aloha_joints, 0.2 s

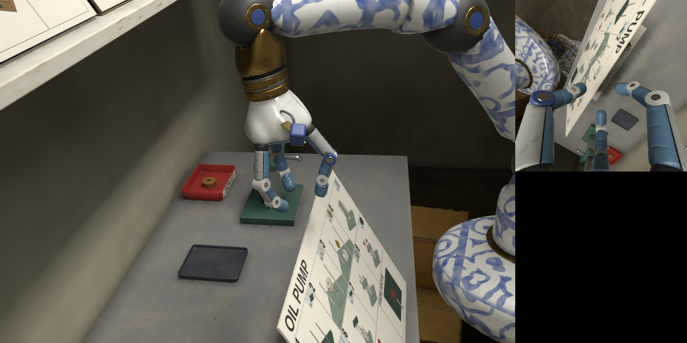R joints -32 31 18 57 -1 102 38, 397 339 328, -21 -3 -98, 96 18 -21, 50, tips 0 -33 147, 29 16 146, -28 16 147. Torso joints 507. Base. Camera 150 971 721, 39 -80 -47, -91 -40 -8
[-0.554, 0.534, 0.316, 1.000, -0.023, 1.788, 0.658, 0.35, 0.000, -0.033, 0.147, 0.029, 0.016, 0.146, -0.028, 0.016, 0.147, 0.507, 0.000, 0.000, 0.000]

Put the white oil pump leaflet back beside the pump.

[-0.535, 0.601, 0.319, 0.962, 0.009, 1.835, 0.645, 0.29, 0.000, -0.028, 0.147, 0.025, 0.014, 0.146, -0.024, 0.014, 0.147, 0.507, 0.000, 0.000, 0.000]
